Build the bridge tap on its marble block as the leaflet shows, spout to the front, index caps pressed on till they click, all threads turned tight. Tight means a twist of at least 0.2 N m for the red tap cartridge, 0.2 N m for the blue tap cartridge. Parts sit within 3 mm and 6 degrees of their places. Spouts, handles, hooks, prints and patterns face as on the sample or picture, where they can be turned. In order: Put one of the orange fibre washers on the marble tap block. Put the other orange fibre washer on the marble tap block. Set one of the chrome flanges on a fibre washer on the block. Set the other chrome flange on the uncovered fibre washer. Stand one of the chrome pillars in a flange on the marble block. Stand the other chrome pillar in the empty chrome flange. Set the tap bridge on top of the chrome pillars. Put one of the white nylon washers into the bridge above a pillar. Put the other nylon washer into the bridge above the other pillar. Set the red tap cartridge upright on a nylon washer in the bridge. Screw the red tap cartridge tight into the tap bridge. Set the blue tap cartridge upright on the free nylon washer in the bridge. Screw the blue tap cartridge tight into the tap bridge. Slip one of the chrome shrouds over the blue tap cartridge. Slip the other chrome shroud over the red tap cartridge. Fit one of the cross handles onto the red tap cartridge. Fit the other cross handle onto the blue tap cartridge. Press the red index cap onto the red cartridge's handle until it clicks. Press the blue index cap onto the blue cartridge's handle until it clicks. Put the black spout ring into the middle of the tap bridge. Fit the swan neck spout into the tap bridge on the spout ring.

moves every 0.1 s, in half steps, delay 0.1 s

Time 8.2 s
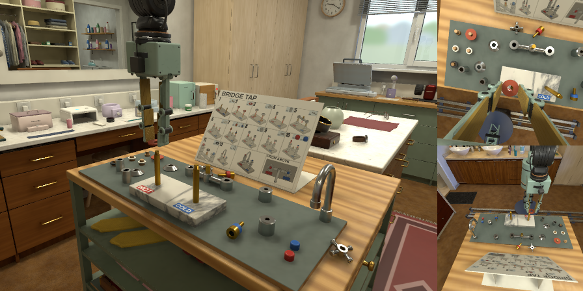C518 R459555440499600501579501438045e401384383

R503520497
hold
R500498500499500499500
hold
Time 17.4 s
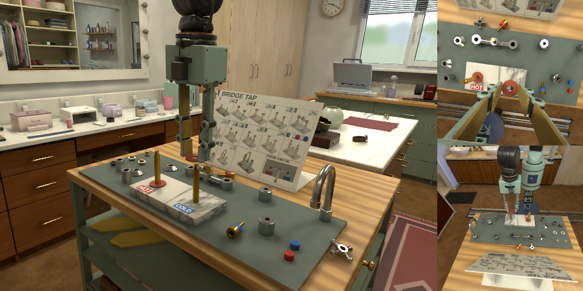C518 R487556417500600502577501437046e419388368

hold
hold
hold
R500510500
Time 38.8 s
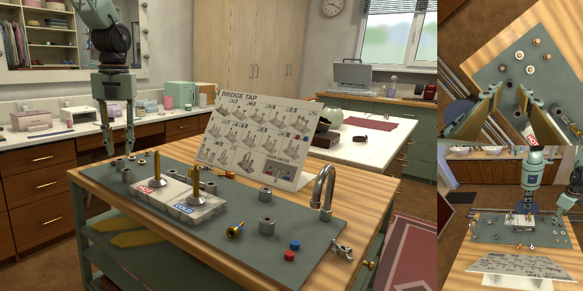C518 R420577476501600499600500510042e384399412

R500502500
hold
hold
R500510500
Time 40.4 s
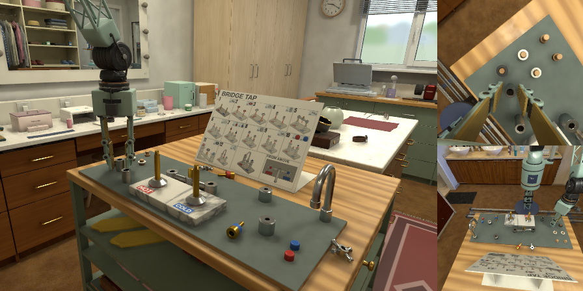C518 R420589477500600500599500510041e387408418

hold
hold
hold
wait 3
R501482499
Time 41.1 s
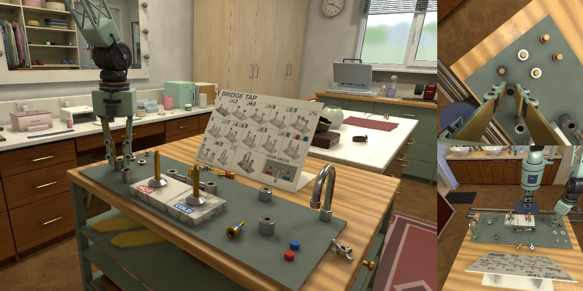C518 R420589477500600500599500510026e387408418

R504460496500504500500
R522434477500514500500
R544424456499526501500
R565428437500536503500
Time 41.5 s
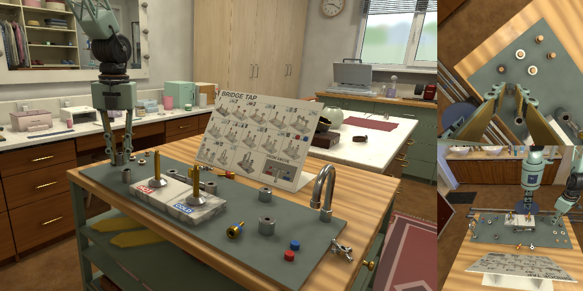C518 R421582475501600500600499506026e386402413

R577438427499542501500
R583444421499546501500
R584444420497548500500
R583444421497546500500
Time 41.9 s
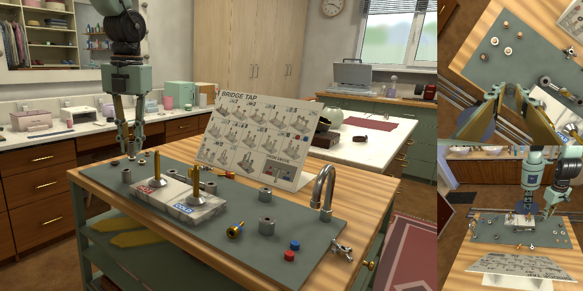C518 R437568460499600501597501476026e393392399

R580448424496544499500
R573458431496540499500
R559472443496534499500
R540490463497524497500
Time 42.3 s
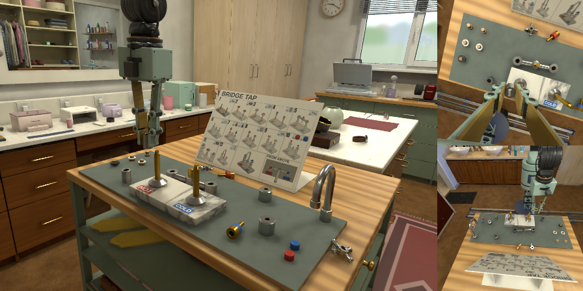C518 R453557444499600501585502447026e400385385

R522502480497512497500
R510506493497504497500
R503502497499502499500
R500498500
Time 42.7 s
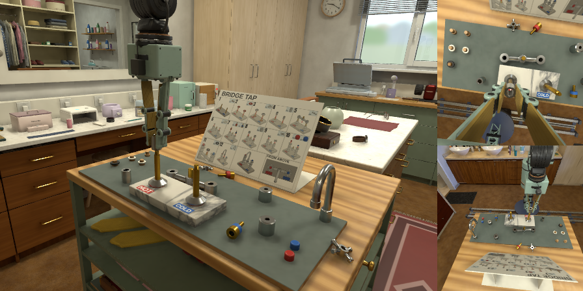C518 R459556439499600500578501437026e402385382

hold
hold
hold
R499508499
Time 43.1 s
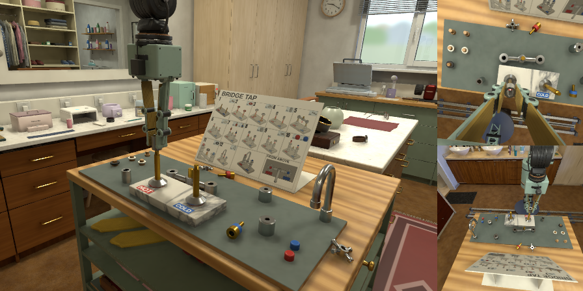C518 R459556439500600500578500437026e402385382

R499518499
R500520500
R500514500
R500510500
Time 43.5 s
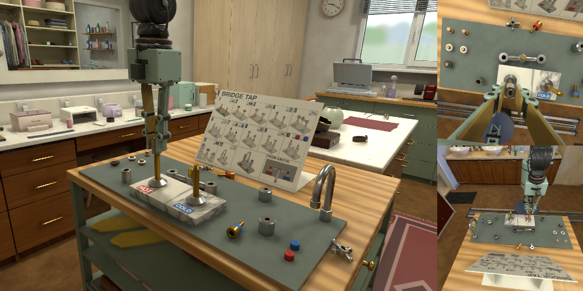C518 R459559439500600500578500437026e403386383

R500512500
R500526500
R500542500
R500560500
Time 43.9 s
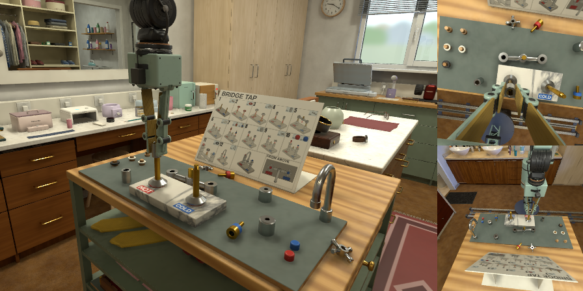C518 R459562439500600500578500437026e405388384

R500566500
R500558500
R500538500
R499520499
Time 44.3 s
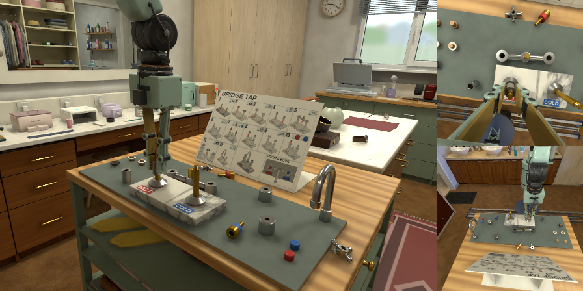C518 R459574439499600500578501437025e410396389

R500510500500500500515
R500504500500500500500
R500502500
hold
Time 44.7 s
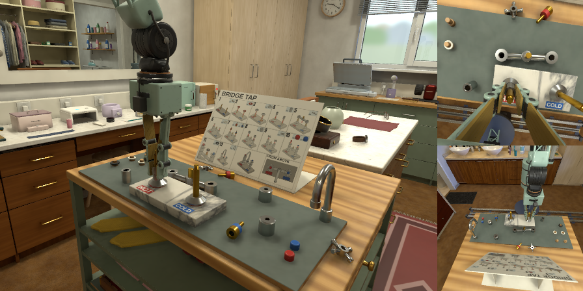C518 R459578439500600500578500437030e411398390

hold
hold
hold
R500482500
R500460500
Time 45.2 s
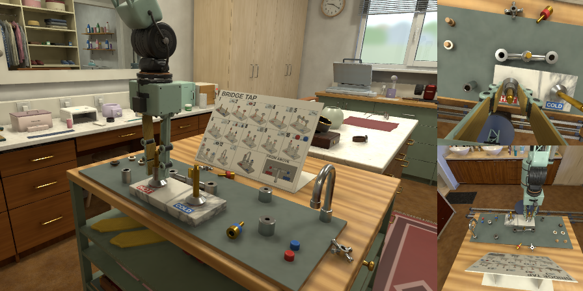C518 R459578439500600500578500437040e411398390

R499426499
R500402500
R496384502
R487388507
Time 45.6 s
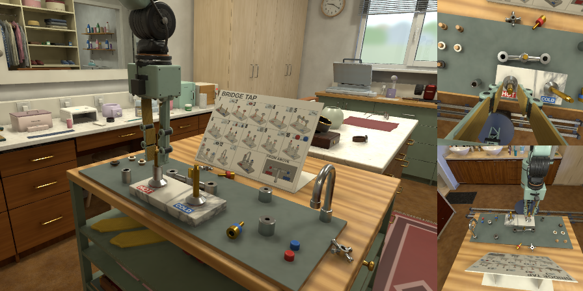C518 R459568439500600501578500437040e405389385

R454428528
R418476549
R405524559
R412556552
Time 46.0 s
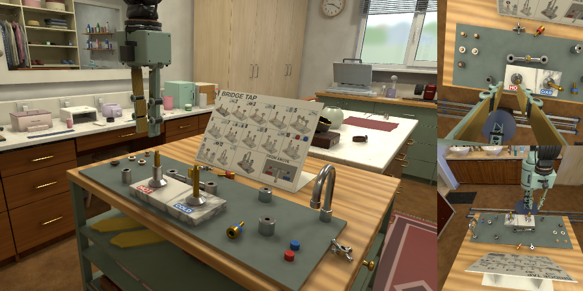C518 R450549444500600501577500437040e394380382

R433586539
R453602530
R468598519
R479582513
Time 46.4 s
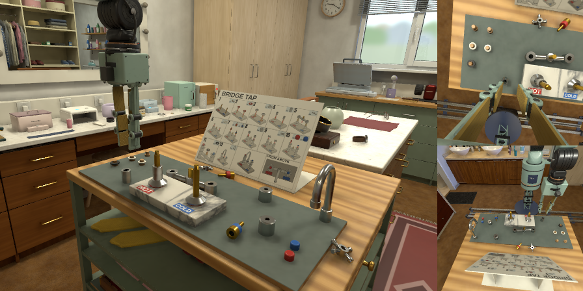C518 R436562452501600499578499437040e391387395

R487556507
R494534503
R497514500
hold
